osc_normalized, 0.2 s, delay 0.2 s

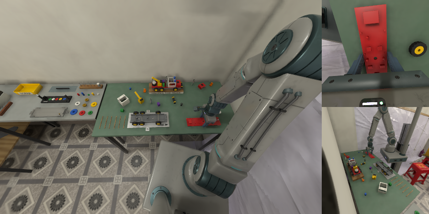R 376 3 16, 0 0 -100, 95 32 0, 58. Base. Camera -9 186 674, 52 14 -84, 28 -96 1

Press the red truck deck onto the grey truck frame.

[-0.033, 0.136, 0.139, -0.005, 0.002, -0.275, 0.14, 0.000, 0.000, 0.000]
